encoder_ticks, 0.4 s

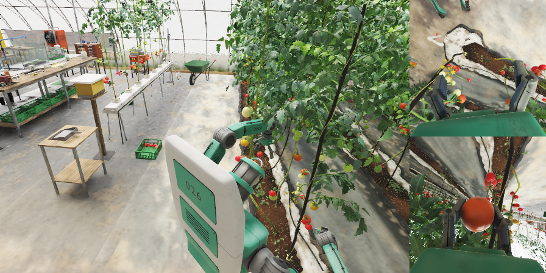R joints 55 49 115 109 -143 -46 34, 626 -215 853, 73 37 -57, -49 87 -6, 48. L joints 147 -2 4 63 0 -84 4, 584 252 1175, 0 0 -100, 0 100 0, 116. Torso joints 254. Base. Camera -558 -581 2020, 54 70 -47, 79 -61 2
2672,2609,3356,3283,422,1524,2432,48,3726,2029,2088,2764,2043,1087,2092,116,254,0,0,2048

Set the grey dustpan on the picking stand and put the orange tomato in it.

2730,2675,3354,3400,553,1298,2516,45,3726,2029,2088,2764,2043,1088,2093,116,254,0,0,2048
